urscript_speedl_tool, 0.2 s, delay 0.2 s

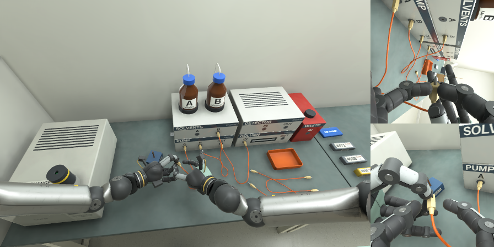R -16 624 335, -60 42 68, 79 22 57, 28, tips 0 -24 145, 23 102 129, 0 22 146, -23 103 129. L -31 634 353, 79 26 55, 21 -96 15, 5, tips 0 15 129, 23 -87 142, 0 -8 131, -23 -78 145. Base. Camera 798, 0 75 66, 100 0 0

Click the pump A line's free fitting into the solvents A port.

speedl(in_tool([-0.003, -0.003, 0.003, 0.00, 0.00, 0.00]), a=5) # right
rq_move(222) # right
set_thumb([0.000, 0.011, 0.000]) # right
set_index([0.000, 0.000, 0.000]) # right
set_middle([0.000, -0.012, 0.000]) # right
set_ring([0.000, 0.000, 0.000]) # right
speedl(in_tool([0.000, 0.000, 0.000, 0.00, 0.00, 0.00]), a=5) # left
rq_move(255) # left
set_thumb([0.000, 0.000, 0.000]) # left
set_index([0.000, 0.000, 0.000]) # left
set_middle([0.000, 0.000, 0.000]) # left
set_ring([0.000, 0.000, 0.000]) # left
set_base([0.000, 0.000, 0.00])
